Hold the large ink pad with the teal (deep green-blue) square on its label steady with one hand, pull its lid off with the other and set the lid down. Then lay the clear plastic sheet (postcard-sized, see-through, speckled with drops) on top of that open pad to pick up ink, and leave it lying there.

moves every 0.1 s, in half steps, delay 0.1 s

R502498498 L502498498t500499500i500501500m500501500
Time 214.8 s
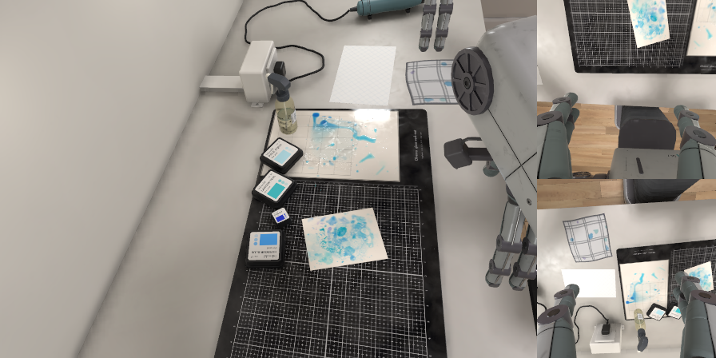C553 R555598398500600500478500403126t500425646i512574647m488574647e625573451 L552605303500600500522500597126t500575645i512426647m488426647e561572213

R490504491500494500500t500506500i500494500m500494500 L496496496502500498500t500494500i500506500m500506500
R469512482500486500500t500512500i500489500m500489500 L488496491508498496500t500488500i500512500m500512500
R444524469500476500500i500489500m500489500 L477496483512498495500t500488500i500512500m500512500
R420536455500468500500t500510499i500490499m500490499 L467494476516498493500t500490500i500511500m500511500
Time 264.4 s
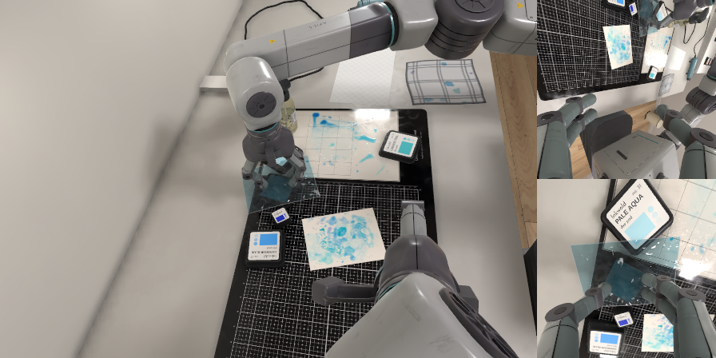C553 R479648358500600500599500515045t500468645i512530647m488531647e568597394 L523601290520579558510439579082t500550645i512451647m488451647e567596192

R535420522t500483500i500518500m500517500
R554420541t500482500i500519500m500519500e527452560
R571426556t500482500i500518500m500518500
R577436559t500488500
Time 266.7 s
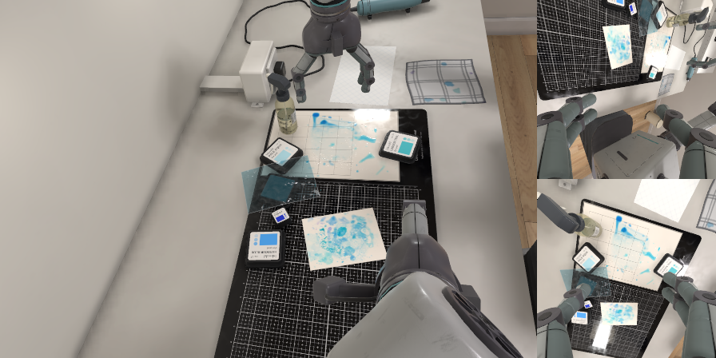C553 R511617382500600500599500515099t500441646i512558647m488558647e590579430 L523601290520579558510439579082t500550645i512451647m488451647e568595191

hold
hold
hold
hold
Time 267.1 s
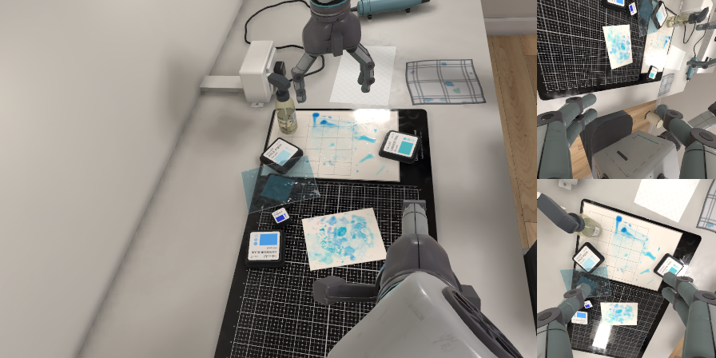C553 R511617382500600500599500515099t500441646i512558647m488558647e590579430 L523601290520579558510439579082t500550645i512451647m488451647e568595191

done
